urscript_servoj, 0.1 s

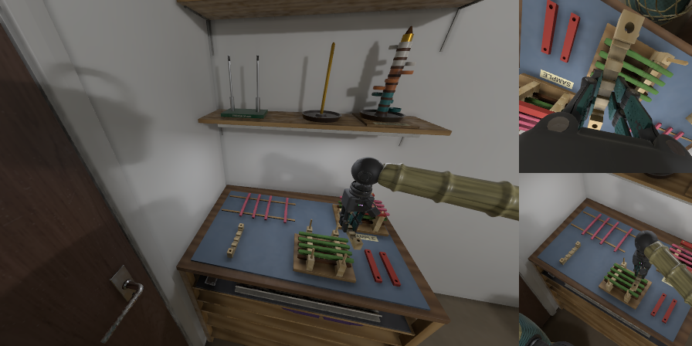R joints 128 75 55 125 -82 -87 56, 566 -393 197, 0 -1 -100, 16 99 -1, 22. Torso joints 671. Base. Camera 140 -11 694, 86 -9 -51, -11 -99 0
servoj([2.2370, 1.3092, 0.9557, 2.1842, -1.4249, -1.5118, 0.9809])
rq_move(206)
set_torso([0.671])
set_base([0.000, 0.000, 0.0000])

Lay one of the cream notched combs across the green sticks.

servoj([2.2414, 1.2956, 0.9397, 2.2112, -1.4258, -1.4918, 1.1379])
rq_move(215)
set_torso([0.669])
set_base([0.000, 0.000, 0.0002])
